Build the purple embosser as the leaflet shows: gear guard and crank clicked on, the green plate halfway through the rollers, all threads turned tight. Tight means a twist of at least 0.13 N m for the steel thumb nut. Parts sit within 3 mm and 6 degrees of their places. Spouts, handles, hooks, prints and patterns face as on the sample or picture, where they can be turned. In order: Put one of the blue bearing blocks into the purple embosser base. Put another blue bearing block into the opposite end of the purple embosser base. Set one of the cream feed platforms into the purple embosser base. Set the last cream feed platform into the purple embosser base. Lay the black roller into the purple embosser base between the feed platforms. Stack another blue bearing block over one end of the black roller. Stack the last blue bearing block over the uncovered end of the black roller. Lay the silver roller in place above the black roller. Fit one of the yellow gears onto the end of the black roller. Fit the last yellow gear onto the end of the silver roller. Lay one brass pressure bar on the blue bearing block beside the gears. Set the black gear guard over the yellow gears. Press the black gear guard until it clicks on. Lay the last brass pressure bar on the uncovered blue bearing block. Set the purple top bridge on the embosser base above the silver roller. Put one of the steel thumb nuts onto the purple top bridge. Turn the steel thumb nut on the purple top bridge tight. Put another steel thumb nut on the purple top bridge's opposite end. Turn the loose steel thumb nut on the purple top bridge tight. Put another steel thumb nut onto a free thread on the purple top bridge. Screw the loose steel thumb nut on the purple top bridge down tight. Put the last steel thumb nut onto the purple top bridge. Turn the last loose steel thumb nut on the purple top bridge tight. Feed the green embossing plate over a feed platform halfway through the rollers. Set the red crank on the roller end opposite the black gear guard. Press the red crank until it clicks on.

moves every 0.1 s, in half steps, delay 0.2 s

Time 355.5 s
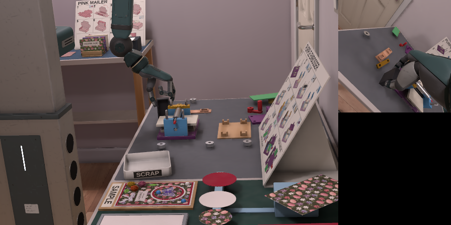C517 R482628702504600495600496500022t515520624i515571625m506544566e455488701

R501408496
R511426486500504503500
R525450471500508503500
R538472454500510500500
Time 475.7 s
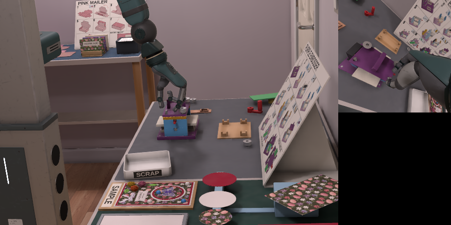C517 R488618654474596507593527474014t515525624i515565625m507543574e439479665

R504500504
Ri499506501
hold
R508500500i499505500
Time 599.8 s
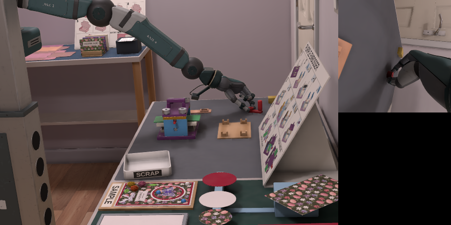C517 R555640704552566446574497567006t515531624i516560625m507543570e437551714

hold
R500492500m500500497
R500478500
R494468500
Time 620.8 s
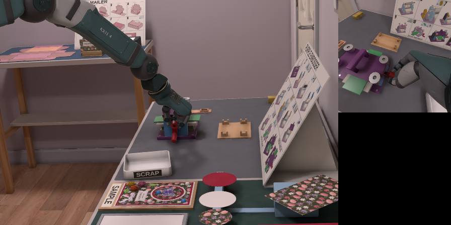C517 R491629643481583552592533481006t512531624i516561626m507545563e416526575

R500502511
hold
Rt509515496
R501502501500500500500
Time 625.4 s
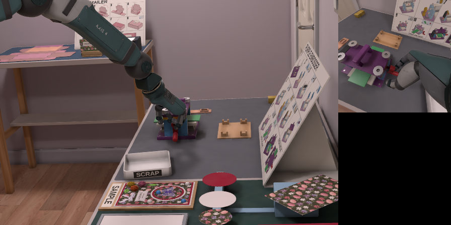C517 R486628643479583552592535481019t515524624i514571626m506544574e414522576

R497496541
R497496544503494494500
R496496548i505493499
R496494545
hold
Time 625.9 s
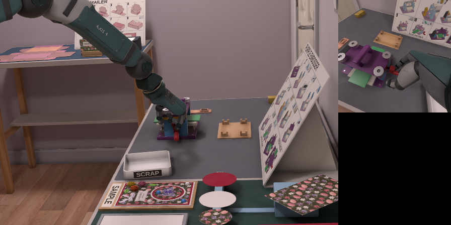C517 R487628644480583553592534482019t515524624i515573626m506544574e414523576

Ri504489498
Ri504488498
R492496526i504487498
R491494519i505486498
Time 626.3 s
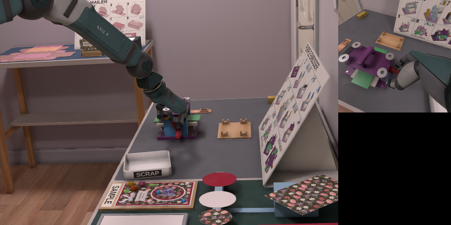C517 R487628646479583552592534483020t515524624i514574626m506544574e414524576

R489494506i505485498
R487492490501500499500
R487490476501502499500i503484497
R487490473501502499500i501482496
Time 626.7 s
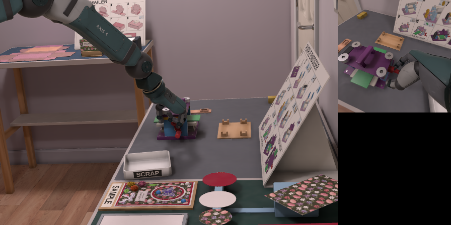C517 R486628644480583552593533483021t515523624i518575626m506544574e414521576

R492490479501502499500i500490497
R498502487i497506501
Ri497511502
Ri496510502
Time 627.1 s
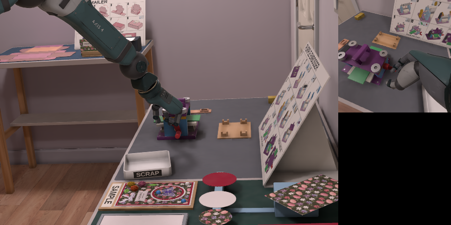C517 R484626640481583553593533481012t515523624i519559623m506544574e414517575

hold
R500500500
Ri500501500
R499500501
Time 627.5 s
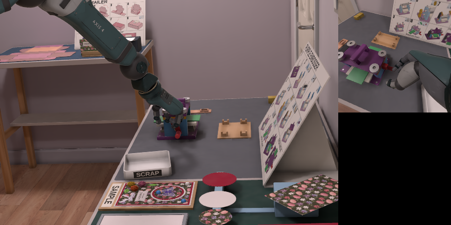C517 R485627639481583553593533481017t515524624i515569625m506544574e414517574

hold
R499500501
hold
R499500499
R498500487
R502500477499500499500
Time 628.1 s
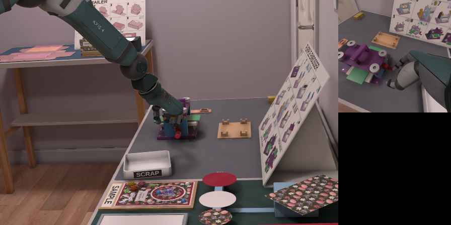C517 R485627640481583553593533481018t515524624i515570625m506544574e414517574

R516508477500502500500
R531516482500506500500
R534518496
R527514509500502500500
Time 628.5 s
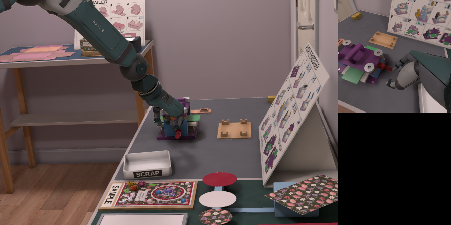C517 R486627636482583553593532480018t515524624i515570625m506544574e415516573

R513510518
R501510523500498500500
R491516516
R480520506500498500500
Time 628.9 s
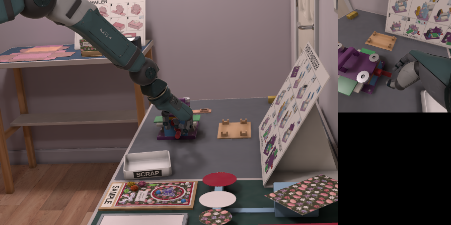C517 R491631638483583553592533479018t515524624i515570625m506544574e417525573

R482514502
R489506500
R497500494
R502498486500502500500
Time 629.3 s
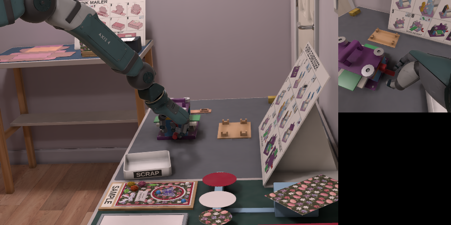C517 R488634640482583553592533480018t515524624i515570625m506544574e416525574

R504498476500504500500
R498500470
R497500480500502500500
hold
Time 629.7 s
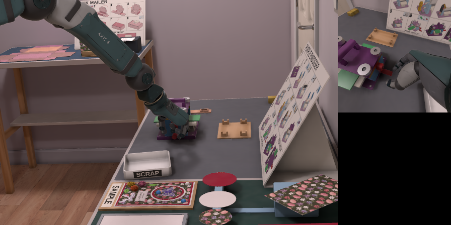C517 R488634637483583554592533479018t515524624i515570625m506544574e416524573

hold
hold
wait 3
R500484500
R501466499
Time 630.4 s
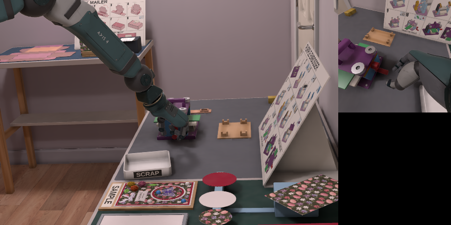C517 R488634634483583554592533478018t515524624i515570625m506544574e417522572

R499444499499498499500
R500430500499496499500
R501432501494488494500
R500444503491480492500
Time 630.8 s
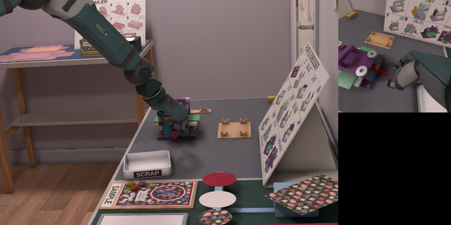C517 R488627634483583553592533478018t515524624i515570625m506544574e416516572

R500458503488474489500
R499466504488472486500
R499468504488470486500
R499468504487470488500
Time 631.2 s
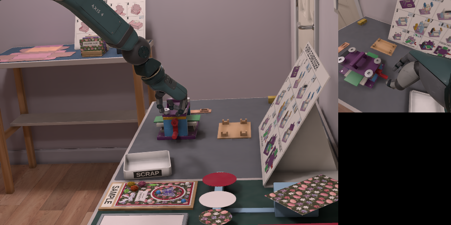C517 R488614634481588545597525492018t515524624i515570625m506544574e413506570

R500470503487472488500
R500470503488472486500
R497472503488472486500
R497474503488474489500
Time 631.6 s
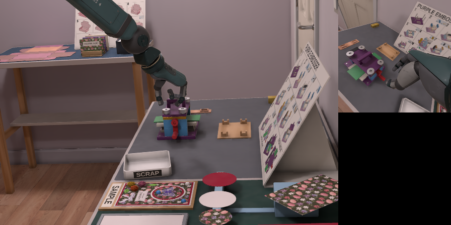C517 R488608634482592534598516509018t515524624i515570625m506544574e412503570

R497482503491482492500
R500488503494488494500
hold
hold
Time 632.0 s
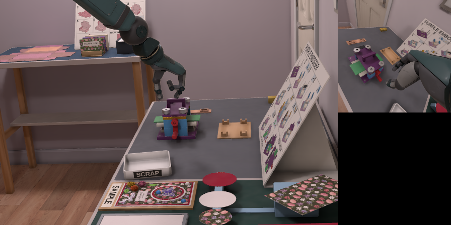C517 R488603634485596523596509525018t515524624i515570625m506544574e411499569

hold
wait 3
R500498500
hold
hold
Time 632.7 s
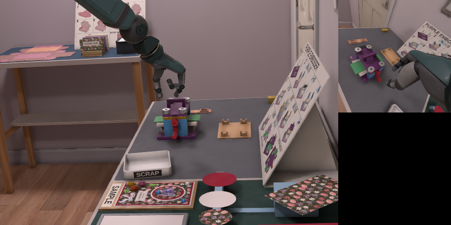C517 R488603634486597521596508528018t515524624i515570625m506544574e411499569

hold
hold
hold
hold
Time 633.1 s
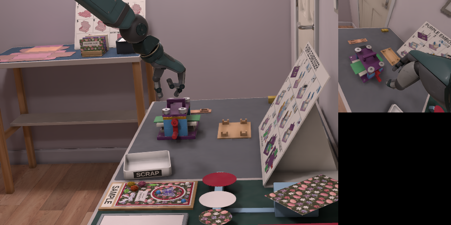C517 R488603634486597521596508528018t515524624i515570625m506544574e411499569

hold
hold
hold
hold
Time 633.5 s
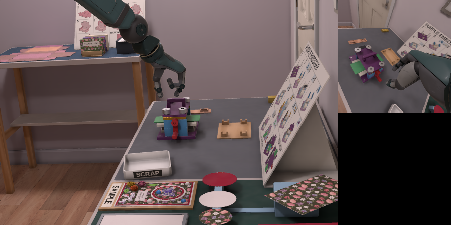C517 R488603634486597521596508528018t515524624i515570625m506544574e411499569

done
